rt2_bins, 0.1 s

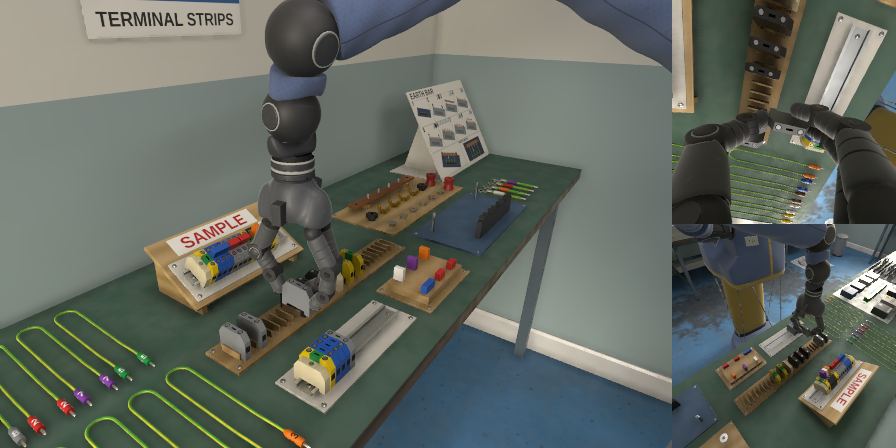R 645 -103 95, 0 0 -100, -95 -30 0, 37, tips 0 -30 175, 15 17 174, -15 41 179. Camera 203 308 473, 60 -68 -41, -75 -66 1

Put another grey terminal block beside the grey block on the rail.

0 113 123 127 128 128 128 203 128 126 128 128 129 129 128 130 129
